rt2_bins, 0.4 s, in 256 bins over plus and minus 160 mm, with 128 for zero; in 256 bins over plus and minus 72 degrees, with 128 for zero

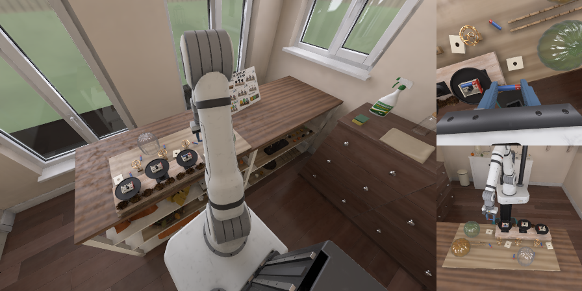R 478 -205 190, 0 -1 -100, -34 -94 1, 43. Base. Head -40 49. Camera -17 100 791, 50 -42 -76, -64 -77 0

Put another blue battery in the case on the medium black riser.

0 125 202 117 128 127 143 180 128 128 128 128 128
